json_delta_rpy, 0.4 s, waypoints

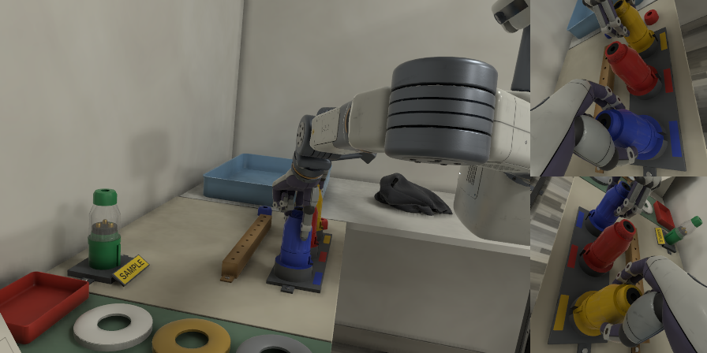R 449 -146 887, 0 0 -100, 38 93 1, 50, tips 15 14 124, 24 79 125, 6 79 125, -10 43 57, -22 42 52. L 451 93 888, -1 1 -100, -43 90 1, 50, tips 16 -13 125, 24 -78 125, 6 -79 126, -10 -42 57, -22 -41 52. Camera 374 938 1171, 17 -96 -21, -98 -20 9

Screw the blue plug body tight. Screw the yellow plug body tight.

{"right": {"position": {"x": -0.4, "y": 0.7, "z": -0.2}, "rotation": {"roll": 0.0, "pitch": 0.0, "yaw": -36.7}, "grip": 0.36, "thumb": {"thumb_x": 4.9, "thumb_y": 35.4, "thumb_z": -9.1}, "index": {"index_x": -1.7, "index_y": -18.6, "index_z": -3.5}, "middle": {"middle_x": -0.7, "middle_y": -17.2, "middle_z": -5.1}, "ring": {"ring_x": -1.0, "ring_y": 0.0, "ring_z": -1.0}, "little": {"little_x": 0.3, "little_y": 0.1, "little_z": -0.2}}, "left": {"position": {"x": 0.3, "y": -0.4, "z": -1.1}, "rotation": {"roll": -0.6, "pitch": 0.0, "yaw": -37.1}, "grip": 0.36, "thumb": {"thumb_x": 0.7, "thumb_y": -34.5, "thumb_z": -8.6}, "index": {"index_x": -1.5, "index_y": 16.0, "index_z": -2.6}, "middle": {"middle_x": -0.6, "middle_y": 17.3, "middle_z": -4.5}, "ring": {"ring_x": -0.5, "ring_y": -0.7, "ring_z": -0.4}, "little": {"little_x": 0.1, "little_y": -1.1, "little_z": -0.3}}}
